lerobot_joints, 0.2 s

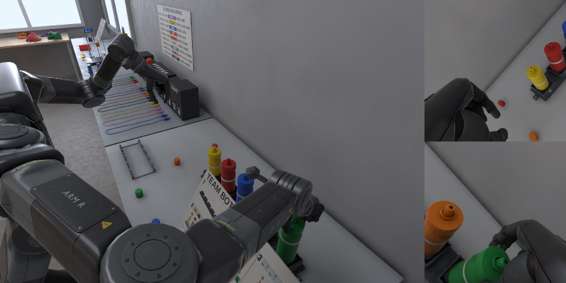R joints 75 76 -89 85 83 -40 7, 501 -486 197, 0 -1 -100, 100 9 0, 47, tips 15 15 124, 24 76 125, 6 78 125, -10 40 60, -21 40 54. L joints 57 31 -36 118 52 -102 31, 452 117 351, 0 0 -100, -91 42 0, 8, tips 15 -30 125, 15 -63 126, 6 -43 75, -10 -40 66, -22 -39 59. Torso joints 388. Base. Camera 82 -684 732, 51 66 -56, 79 -62 -1
{"right_j1.pos": 75.3, "right_j2.pos": 76.1, "right_j3.pos": -88.9, "right_j4.pos": 85.5, "right_j5.pos": 82.9, "right_j6.pos": -40.0, "right_j7.pos": 6.6, "right_grip.pos": 49, "right_thumb_x.pos": 14.7, "right_thumb_y.pos": 15.1, "right_thumb_z.pos": 124.5, "right_index_x.pos": 24.3, "right_index_y.pos": 76.5, "right_index_z.pos": 125.2, "right_middle_x.pos": 5.7, "right_middle_y.pos": 78.2, "right_middle_z.pos": 125.2, "right_ring_x.pos": -9.5, "right_ring_y.pos": 40.4, "right_ring_z.pos": 60.0, "right_little_x.pos": -20.7, "right_little_y.pos": 39.6, "right_little_z.pos": 54.5, "left_j1.pos": 57.1, "left_j2.pos": 30.6, "left_j3.pos": -36.0, "left_j4.pos": 117.9, "left_j5.pos": 51.6, "left_j6.pos": -102.4, "left_j7.pos": 31.3, "left_grip.pos": 8, "left_thumb_x.pos": 15.3, "left_thumb_y.pos": -30.2, "left_thumb_z.pos": 124.6, "left_index_x.pos": 15.2, "left_index_y.pos": -63.1, "left_index_z.pos": 125.8, "left_middle_x.pos": 6.3, "left_middle_y.pos": -43.2, "left_middle_z.pos": 74.5, "left_ring_x.pos": -10.2, "left_ring_y.pos": -40.0, "left_ring_z.pos": 65.9, "left_little_x.pos": -21.6, "left_little_y.pos": -39.0, "left_little_z.pos": 59.5, "t1.pos": 387.7, "forward.pos": 0.0, "left.pos": 0.0, "turn_left.pos": 0.0}

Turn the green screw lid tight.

{"right_j1.pos": 75.6, "right_j2.pos": 75.6, "right_j3.pos": -89.2, "right_j4.pos": 91.1, "right_j5.pos": 62.0, "right_j6.pos": -46.5, "right_j7.pos": 40.9, "right_grip.pos": 34, "right_thumb_x.pos": 19.2, "right_thumb_y.pos": 54.1, "right_thumb_z.pos": 112.3, "right_index_x.pos": 22.0, "right_index_y.pos": 57.1, "right_index_z.pos": 120.4, "right_middle_x.pos": 5.4, "right_middle_y.pos": 55.9, "right_middle_z.pos": 118.2, "right_ring_x.pos": -9.5, "right_ring_y.pos": 41.4, "right_ring_z.pos": 57.0, "right_little_x.pos": -20.7, "right_little_y.pos": 39.6, "right_little_z.pos": 52.5, "left_j1.pos": 57.1, "left_j2.pos": 30.6, "left_j3.pos": -36.0, "left_j4.pos": 118.0, "left_j5.pos": 51.5, "left_j6.pos": -102.4, "left_j7.pos": 31.3, "left_grip.pos": 8, "left_thumb_x.pos": 15.2, "left_thumb_y.pos": -30.3, "left_thumb_z.pos": 124.6, "left_index_x.pos": 15.8, "left_index_y.pos": -62.7, "left_index_z.pos": 125.7, "left_middle_x.pos": 6.2, "left_middle_y.pos": -43.3, "left_middle_z.pos": 73.8, "left_ring_x.pos": -10.3, "left_ring_y.pos": -40.0, "left_ring_z.pos": 66.1, "left_little_x.pos": -21.5, "left_little_y.pos": -39.0, "left_little_z.pos": 59.5, "t1.pos": 387.7, "forward.pos": -0.2, "left.pos": 0.0, "turn_left.pos": 0.0}
